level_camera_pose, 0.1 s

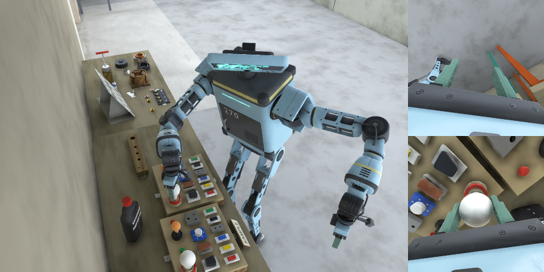R -161 1126 995, 0 100 -1, -23 -1 -97, 58. L 517 1151 755, 1 100 -1, -51 0 -86, 68. Base. Camera 1258, -1 63 78, 100 2 0
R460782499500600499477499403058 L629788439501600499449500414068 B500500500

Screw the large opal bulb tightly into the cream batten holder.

R460782499500600499480499402053
